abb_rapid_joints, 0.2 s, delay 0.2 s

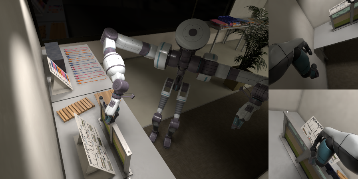R joints -25 125 41 111 -115 51 -105, 760 -329 271, 1 0 -100, 98 -18 1, 14, tips 24 32 133, 26 79 136, 9 54 93. L joints 143 95 -97 128 90 -69 16, 538 416 388, 0 0 -100, -94 34 -1, 27, tips 24 -25 133, 25 -90 135, 9 -54 93. Torso joints 440. Base. Camera 1406 23 1150, -74 -25 -63, -38 92 8
T_ROB_R: MoveAbsJ [-24.8,125.0,40.5,111.0,-114.5,50.9,-104.9], vmax, fine, tool0;
T_ROB_R: g_MoveTo 13.6;
T_ROB_R: Set_thumb [24.3,32.5,133.3];
T_ROB_R: Set_index [26.3,78.7,135.9];
T_ROB_R: Set_middle [8.7,54.3,93.1];
T_ROB_L: MoveAbsJ [142.8,94.9,-97.4,128.5,90.3,-69.4,15.5], vmax, fine, tool0;
T_ROB_L: g_MoveTo 26.6;
T_ROB_L: Set_thumb [24.2,-25.3,133.1];
T_ROB_L: Set_index [24.7,-90.4,134.7];
T_ROB_L: Set_middle [8.7,-54.1,92.8];
Set_torso [439.8];
Set_base [0.0,0.0,0.0];

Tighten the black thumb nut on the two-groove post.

T_ROB_R: MoveAbsJ [-24.8,125.1,40.5,111.0,-114.4,50.9,-104.9], vmax, fine, tool0;
T_ROB_R: g_MoveTo 0.0;
T_ROB_R: Set_thumb [26.4,54.2,124.1];
T_ROB_R: Set_index [30.3,59.7,124.6];
T_ROB_R: Set_middle [8.7,54.1,87.1];
T_ROB_L: g_MoveTo 26.4;
T_ROB_L: Set_thumb [24.3,-25.1,133.9];
T_ROB_L: Set_index [24.8,-90.6,134.5];
